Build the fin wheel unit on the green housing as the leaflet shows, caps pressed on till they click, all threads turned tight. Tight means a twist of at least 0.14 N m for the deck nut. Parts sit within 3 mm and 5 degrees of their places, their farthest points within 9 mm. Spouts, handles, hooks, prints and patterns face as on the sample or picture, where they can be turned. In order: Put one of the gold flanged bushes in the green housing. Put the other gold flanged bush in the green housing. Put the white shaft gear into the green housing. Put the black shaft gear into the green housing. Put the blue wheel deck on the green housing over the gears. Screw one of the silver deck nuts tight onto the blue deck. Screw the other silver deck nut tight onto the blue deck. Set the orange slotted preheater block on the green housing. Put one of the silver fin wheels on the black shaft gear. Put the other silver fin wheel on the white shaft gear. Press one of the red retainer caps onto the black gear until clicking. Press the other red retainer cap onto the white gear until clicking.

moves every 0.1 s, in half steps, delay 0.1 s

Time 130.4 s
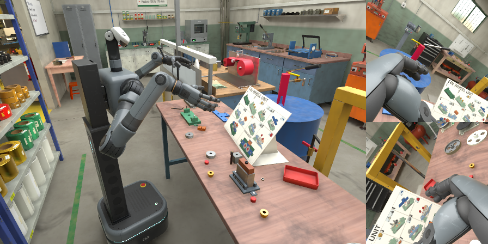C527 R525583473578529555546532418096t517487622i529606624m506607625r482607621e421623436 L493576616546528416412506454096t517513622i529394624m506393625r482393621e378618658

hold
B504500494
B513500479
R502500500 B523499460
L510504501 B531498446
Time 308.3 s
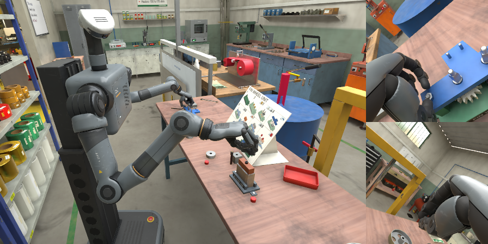C527 R547594381563576485575436483000t517541623i524552625m506550624r487541561e434635386 L500653614501600500406501467007t517470608i525437609m506456575r487460567e396622571

L525500480e516500507
L513500511
L491500543t500497498
L465500546
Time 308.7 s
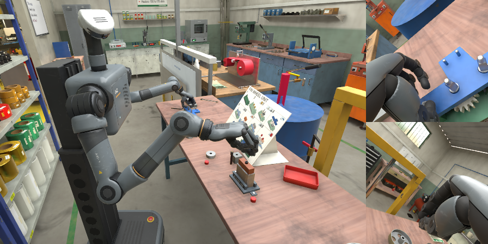C527 R547595380563576485575436483000t516541623i524552625m506550624r487541561e435635386 L502653612501600500405501467011t522474609i525437609m506456575r487460567e397621572

R501498508 L452500527t495495497
L475504482t497497498
L509500451t499500500
L537498452
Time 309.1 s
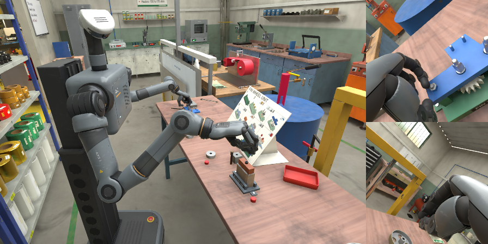C527 R548594382563576485575435484000t516541623i524552625m506550624r487541561e435635386 L496653615501600501406502466009t517470607i526433610m506456575r487460567e392620571

R501504490 L548498479i500504499
L524500526
L490504553
L461502543
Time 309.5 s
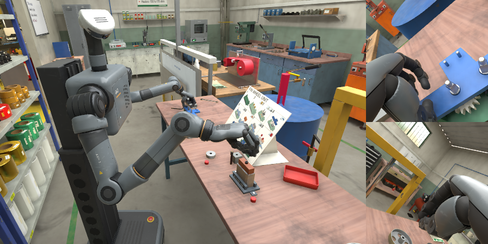C527 R548595380563577485575436483000t516541623i524552625m506550624r487541561e435635386 L503653613501600500405501467008t521471607i525437609m506456575r487460567e398621572

R500498506 L446502526t495499501
L464502498t491503501
R497492514 L494504466t492502500
R500498504 L531502464t497501500
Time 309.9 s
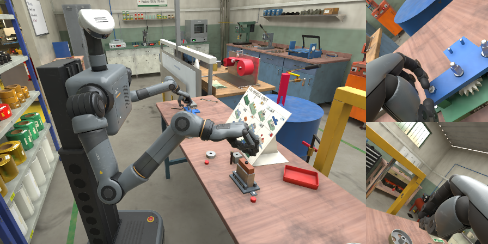C527 R548594381563576485575435483000t516541623i524552625m506550624r487541561e435635386 L496653614502600501406502467008t519470608i526436609m506456575r487460567e393620571

R503504490 L547502481
R501504488 L531500518t501500500
R496500496 L497502546
L463502544
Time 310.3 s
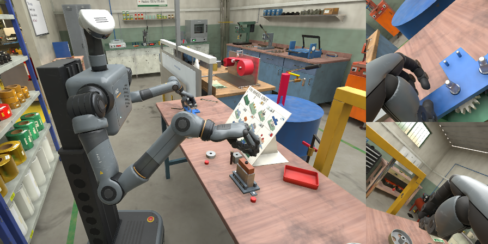C527 R548595380563577485575436483000t516541623i524552625m506550624r487541561e435635386 L503653613501600500406501467009t520472608i525437609m506456575r487460567e398621572

R497496508 L448502527t495498500
R501496512 L462502497t489501500
R501494514 L492504465t493501500
R502498504t500502499 L512504477t498501500
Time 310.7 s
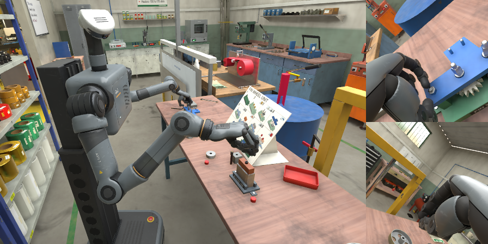C527 R548594381563576485575435483000t516541623i524552625m506550624r487541561e435635386 L497653614502600501406502467009t517470607i526434610m506456575r487460567e393620571

R501504492 L516500503
R497502490 L513498511t501500500i500503499
R496498498 L508500505i500501500
Li500499500
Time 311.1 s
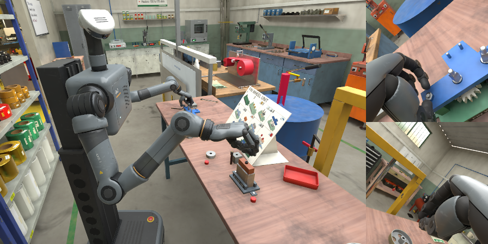C527 R548595380563576485575436483000t516541623i524552625m506550624r487541561e435635386 L499653614501600501406501467007t517471607i525438609m506456575r487460567e395621572

hold
Rt501503499 L500498498i500499500
hold
L498500502500480500500
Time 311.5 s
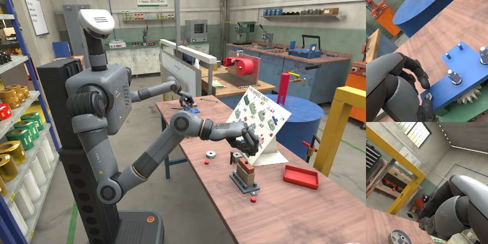C527 R548594380563576485575436483000t516541623i524552625m506550624r487541561e435635386 L500653613501600501406501467007t517470607i525437609m506456575r487460567e395621572

R500500502 L496502502500442500500
L496502500500416500500
L498500498500408500500
R502500500 L498498498500414500500
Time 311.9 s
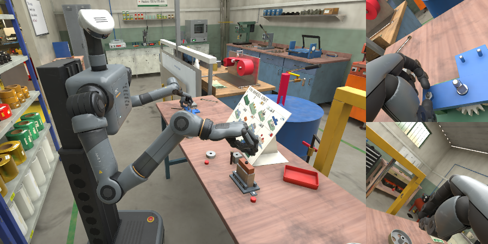C527 R547594380563576485575436483000t517541623i524552625m506550624r487541561e435635386 L499654614501600500429501429007t517470607i525437609m506456575r487460567e398626566

L498498498502426500500
L498500498502448500500
L498500500500476502500
L498500500500494502500
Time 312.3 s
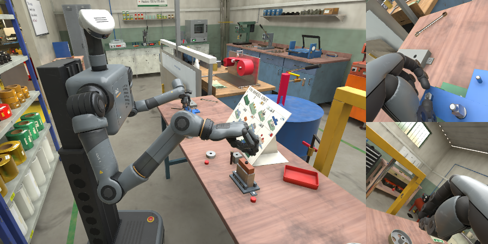C527 R548594381563576485575436483000t517541623i524552625m506550624r487541561e435635386 L498654613501600500469501405007t517470607i525437609m506456575r487460567e408633560

hold
hold
L500504500t500496500i499505500
L500508500
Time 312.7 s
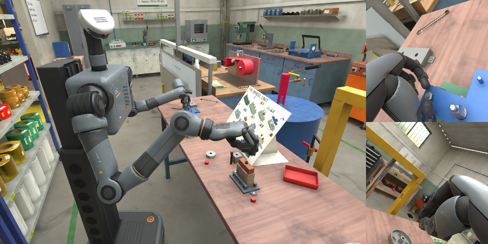C527 R548594381563576485575436483000t517541623i524552625m506550624r487541561e435635386 L498654613501600500470501405007t517470607i525437609m506456575r487460567e409633560

Li499505500
Lt500502500i499505500
Li499505500
R500500500 Lt501498499i500504498m500500499
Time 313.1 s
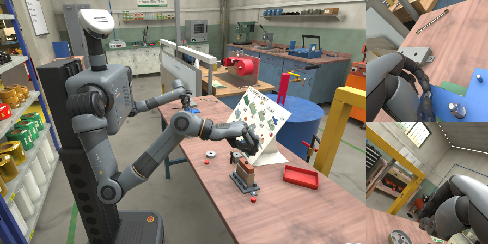C527 R548594381563576485575436483000t517541623i524552625m506550624r487541561e435635386 L498654613501600501470501405002t517468607i525443609m506456575r487460567e409633560

Lt502488495i499511492m500500497r500500497
Lt503480490i499517487
L500498498t503479489i498518486m500500497r500500497
L500496498500502500500t504478489i499521485m500500497r500500497
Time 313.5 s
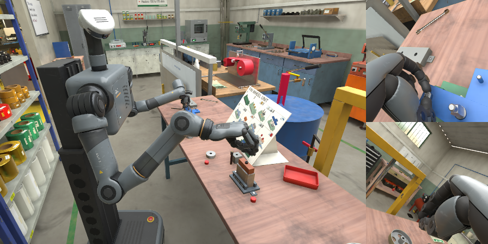C527 R548594381563576485575436483000t517541623i524552625m506550624r487541561e435635386 L498654613501600500470501405000t517467607i525444609m506456572r487460564e409633560

L500496498500510500500t504478488m500500497r500500497
L500496500500520500500t504480490i499520486m500500497r500500497
L502498500500526500500t503484491i499517488m500500497r500500497
L502498500500526500500t503485492m500500497
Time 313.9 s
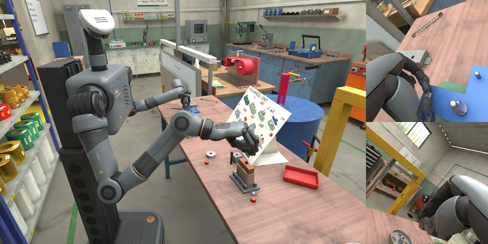C527 R548594381563576485575436483000t517541623i524552625m506550624r487541561e435635386 L498654613500600500460500408000t517466608i525444610m506456568r487460561e407632560

L500498500500526498500t502489494i499513491m500500497r500499497
L500498500500526498500t502490495i499511492m500500497
L500498500500524500500
L500498500500524500500m500499498r500499499
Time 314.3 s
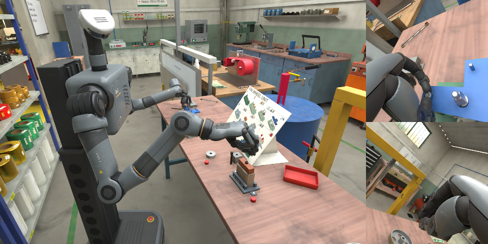C527 R548594381563576485575436483000t517541623i524552625m506550624r487541561e435635386 L499654614501600500443501418000t517466607i525444610m506456565r487459557e403631562

L500498500500526500500t503488494i499513491
L502498500500526500500t503486492i499515489r500499499e483484517
L502498500502524500500t504483491i499517488
L500498500502524500500t503484491i499516488
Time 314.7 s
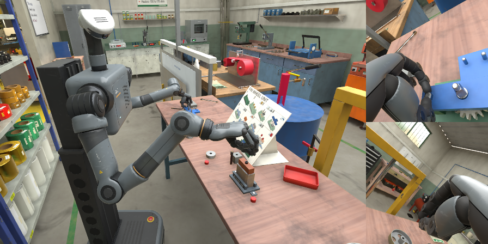C527 R548594381563576485575436483000t517541623i524552625m506550624r487541561e435635386 L499654614501600500428501430000t517466607i525444610m506455563r486458556e399628565

L500498500500526500500t503486493i499514490r500499500
L502498500500526500500i499515489
Rt500502499i500498499 L500498500500524500500t504483491i499517488
L500498500500524500500t504481489i499519486
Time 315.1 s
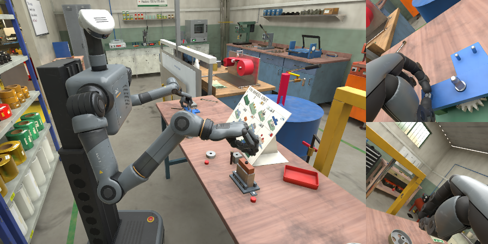C527 R548594381563576485575436483000t517541623i524552625m506550624r487541561e435635386 L499654614501600501416501445000t517466607i525444610m506455563r486457556e397625568

Lt504479488i498520484
Ri500498500 L500498500500504500500t505478487i499521483
Lt504480488i498520484
Lt504482490i499518487
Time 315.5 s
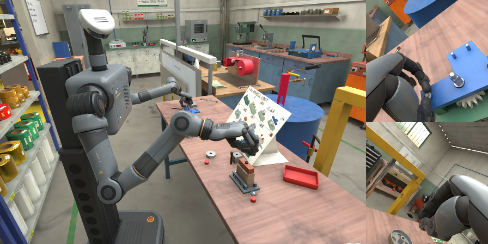C527 R548594381563576485575436483000t516541622i524552625m506550624r487541561e435635386 L499654614501600501412501453000t517466608i525444610m506455563r486457556e396623569

Lt503486493i499514491
Rt501503500 L500496500t501495498i500505497
Lt500501500i500499500
Rt501504500i500497499 L500496500t500502500
Lt500502500i500497500
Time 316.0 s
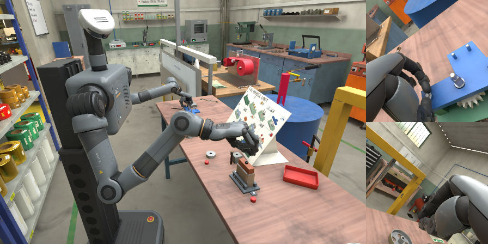C527 R548594381563576485575436483000t517541623i524552625m506550624r487541561e435635386 L499653614501600501412501452001t516467608i525444610m506455563r486457556e396623569

Lt500503500i500496500m500500501
Rt500503499i500498499 Lt501504500i501494500m500501505r500501504
Rt500502499m500499500r500500501 Lt501502500m500500506r500503506
Li500497499m500500506r500503506
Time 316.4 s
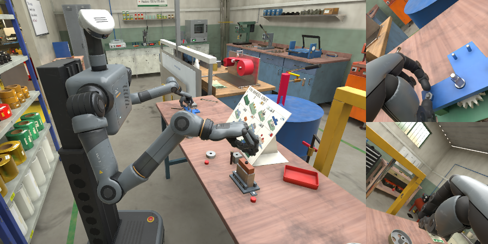C527 R548594381563576485575436483000t516541623i524552625m506550624r487541561e435635386 L499653614501600501412501452007t517470607i525438610m506456566r487458558e396623569

Lm500500506r500501506
Rt501503499 Lm500501505
L502500498r500500503
L519498487m500500502
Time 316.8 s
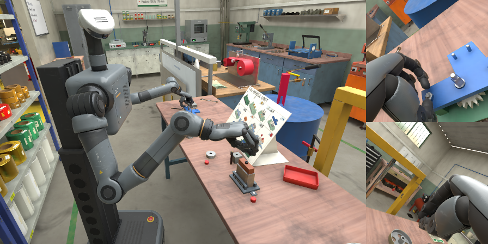C527 R548594381563576485575436483000t517541623i524552625m506550625r487542562e435635386 L499653614501600501412501452008t517470608i525436609m506456573r487459565e396623569

Ri500497499m500499499 L531498484
L511500513
Rr500500499 L485500541
L461502537t498496498
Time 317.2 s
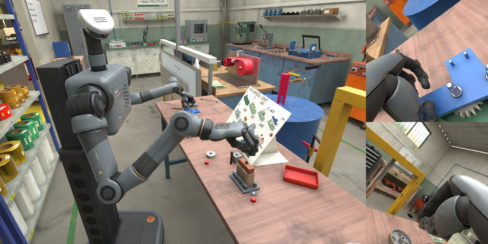C527 R547595380563576485575436483000t517541623i524552625m506550624r487542562e435635386 L502653613501600500412501453012t521474610i525436609m506456575r487460566e398624570

L455502515t496494497
R500498506 L478504474t499498499
L513498451
L543498461t500501500i500502499
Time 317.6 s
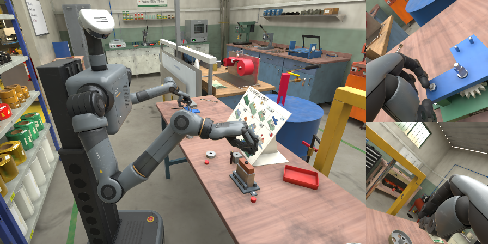C527 R548594382563576485575435484000t517541623i524552625m506550624r487541561e435635386 L496653614501600501412502452009t517470607i526432610m506456575r487460566e393623568

R500502494 L549500489i500505499
R500500498 L520500529i500502500
L483500551
L453500541i500499500
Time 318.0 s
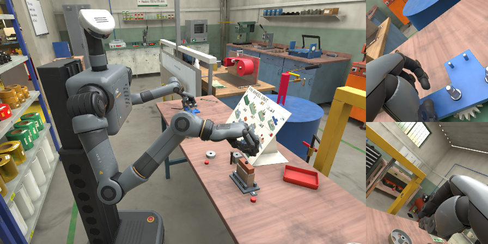C527 R548595380563577485575436483000t517541623i524552625m506550624r487541561e435635386 L503653613501600500412501453008t521472607i525437609m506456575r487460566e399624570

R498498504 L445502518t495500501
R497496510 L464502492t489502501
R497494514 L502502464
R500498502 L538502465t499500500i500504499
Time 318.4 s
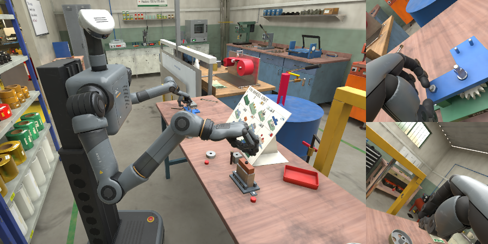C527 R548594382563576485575435484000t517541623i524552625m506550624r487541561e435635386 L496653615501600501413502452010t517470608i526432610m506456575r487460566e393623568

R501504488 L553500484
R499504486t500502499 L527498520500502500500
L487500545
L455502537
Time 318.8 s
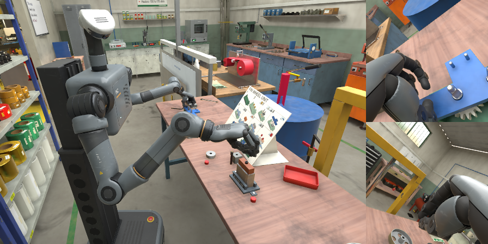C527 R548595380563577485575436483000t517541623i524552625m506550624r487541561e435635386 L503653613501600500412501453008t520471608i525437609m506456575r487460566e399624570

R497496508i500498499 L445504518i500499500
R499496508 L465504490t492503501
R499496512 L498502468t493502501
L515502481t498501500i500503499
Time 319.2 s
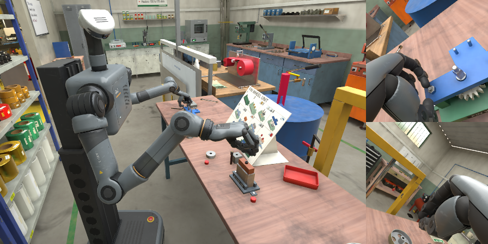C527 R548594381563576485575435484000t516541623i524552625m506550624r487541561e435635386 L496653614501600501412502452010t518470608i526433610m506456575r487460566e393623568

R503504492 L518500503
R499502490 L513500509i500504499
R496498496 L506500504i500501500
hold
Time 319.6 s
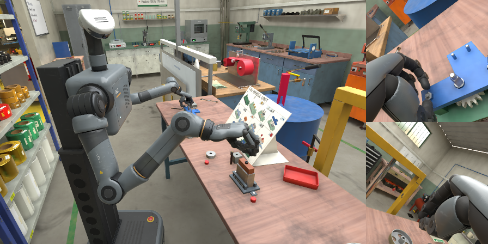C527 R548595380563577485575436483000t516541623i524552625m506550624r487541561e435635386 L499653613501600500412501453008t517471608i525438609m506456575r487460566e396624569

Rt501503499i500497499 Li500499500
R500500500 L500498498500494500500
L498500498500466500500
L496500500500436500500
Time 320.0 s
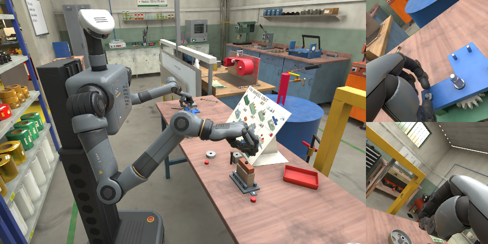C527 R547594380563576485575436483000t517541623i524552625m506550624r487541561e435635386 L499653614501600500414501448008t517471608i525437609m506456575r487460566e396624569

L496500500500420500500
R502500500 L498500498500416500500
L498500498500418500500e560526474
R502502502t500503499 L496500500502418502500
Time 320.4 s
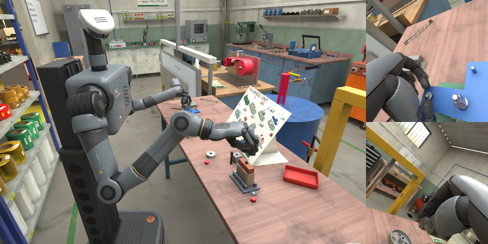C527 R548594380563576485575436483000t517541623i524552625m506550624r487541561e435635386 L498654613501600500457500410008t517471608i525437609m506456575r487460566e404631562

L496500498502418502500
L498500496500422500500
L500500496500436500500
L500500498500454502500e547498493
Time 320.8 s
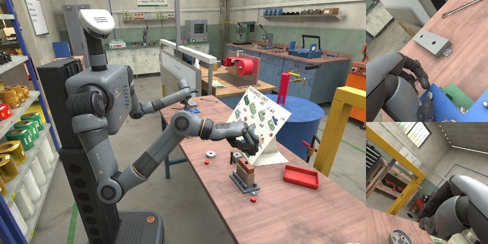C527 R548595381563576485575436483000t516541623i524552625m506550624r487541561e435635386 L498654613502600500513500401008t517471608i525437609m506456575r487460566e419635556

R498498498 L500498500500476502500
R498498500
hold
hold
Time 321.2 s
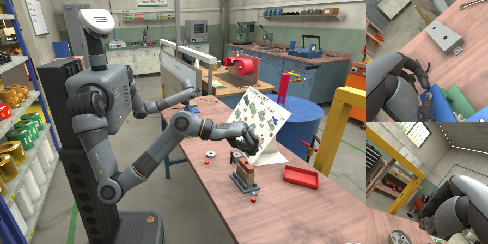C527 R548594381563576485575436483000t516541623i524552625m506550624r487541561e435635386 L498654613501600500529500404008t517471608i525437609m506456575r487460566e426635555

L500504498t501497500i500503500
L500508498t500495500i499505500
hold
Lt500497500i500505500
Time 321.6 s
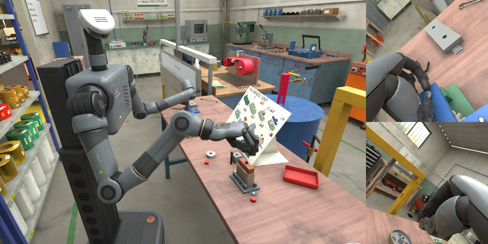C527 R548594381563576485575436483000t516541623i524552625m506550624r487541561e435635386 L498655612501600500528500404003t517467608i525440609m506456575r487460566e425635555

Lt500503500i499505500
Lt501498498i500504498
Lt502489494i499511493m500500497r500500498
Lt503480490i499517487r500500497
L500498498t504480489i499518486m500500497
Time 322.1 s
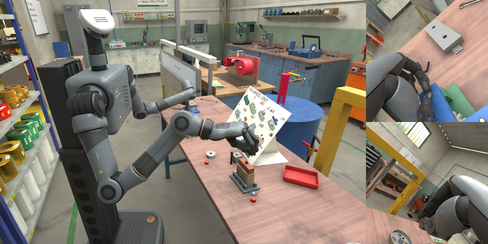C527 R548594381563576485575436483000t516541623i524552625m506550624r487541561e435635386 L498655613501600500528500404001t517467607i525443609m506456574r487460566e425635555

L500496500t504478489i499521485m500500497r500500497
L500496500500510500500t504478488m500500497r500500497
L500496500500520500500m500500497
L500498500500526500500i499522483m500500497r500500497
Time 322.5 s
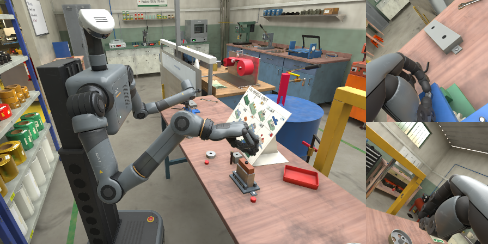C527 R548594381563576485575436483000t516541623i524552625m506550624r487541561e435635386 L498654612500600500526500403000t517466607i525443610m506456570r487460562e425635555

L500498500500526500500
L500498500500526500500m500500497r500499497
L500498500500526498500
L500498502500526498500m500500497
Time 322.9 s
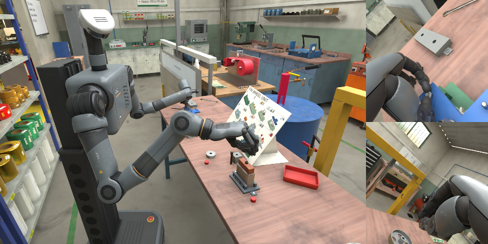C527 R548594381563576485575436483000t516541623i524552625m506550624r487541561e435635386 L498654613500600500507500400000t517465607i525443610m506456567r487459559e419635557

L502498502500526500500m500499498r500499499
L502498500500526500500
L502498500500526500500
L502498500500526500500e473492514
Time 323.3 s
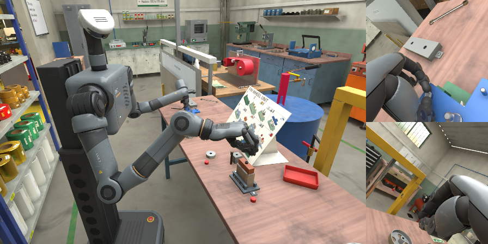C527 R548594381563576485575435483000t516541623i524552625m506550624r487541561e435635386 L498654613501600500488500401000t518466608i525443610m506455564r487458557e414634558

L502498500500526500500
L502498500500526500500
L502498500500526500500
L502498500500526500500
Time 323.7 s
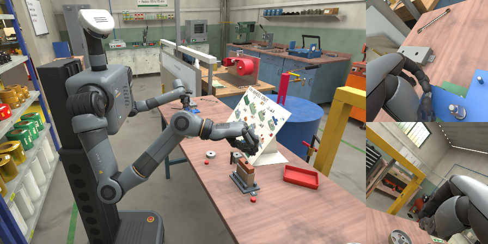C527 R548594381563576485575435483000t516541623i524552625m506550624r487541561e435635386 L498654613501600500469500405000t518466608i525443610m506455564r487458557e408633560

L502498500500524500500
L502498500500516500500
hold
hold
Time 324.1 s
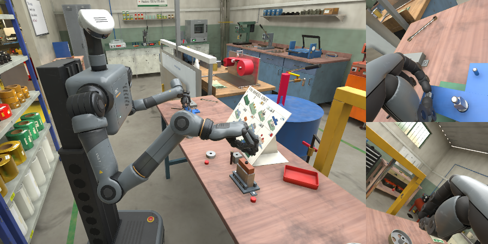C527 R548594381563576485575435483000t516541623i524552625m506550624r487541561e435635386 L498654613501600500455500411001t518466608i525443610m506455564r487458557e405631562

Lt502483491i499517488r500499500
L500496500t500494497i499506496r500499500
Lt500501500i500499500r500501500
Lt500502500r500501500
Lt501502500i500497500
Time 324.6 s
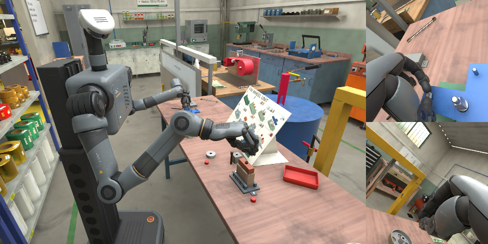C527 R548594381563576485575436483000t516541623i524552625m506550624r487541561e435635386 L498654613501600500454500411001t517467608i525443610m506455564r486457557e405631562

Lt500504500i500495500m500500502r500500501
Lt500504500i501494500m500501505r500501505
Lt499502500m500500506r500502506
Li500498499m500500506r500502506
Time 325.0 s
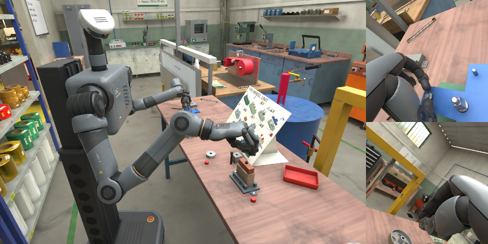C527 R548594381563576485575436483000t516541623i524552625m506550624r487541561e435635386 L498653613501600500454501411007t518470608i525438610m506455566r487459558e405631562

R500500500 Li500500499m500500505r500500505
L498500500500496500500m500501505
L498500500500476500500
L498500498500458500500r500500501
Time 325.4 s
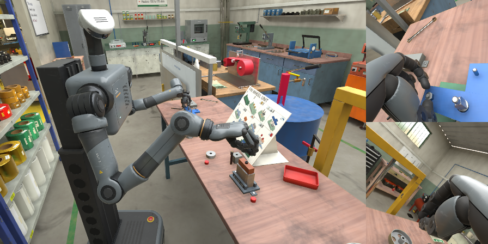C527 R548594381563576485575436483000t516541623i524552625m506550624r487541561e435635386 L498653613501600500455500411008t517471608i525437609m506456573r487460565e405631562

L502500496500470500500
R500500498 L502500498502490500500
hold
L498500500500500500500
